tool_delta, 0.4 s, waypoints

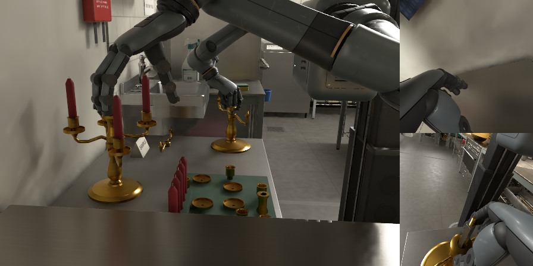R 122 315 1354, 18 94 29, 78 4 -63, 20, tips 17 21 124, 26 70 125, 6 45 63, -14 43 57. L -94 119 556, 0 100 0, 86 0 51, 96, tips 17 13 122, 29 -106 123, 6 -107 125, -18 -107 121. Base. Camera 1280, 0 30 95, 100 -1 0

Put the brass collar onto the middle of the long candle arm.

R495501511500500500486t500501499i500499499m500500500r500499501 L500500500
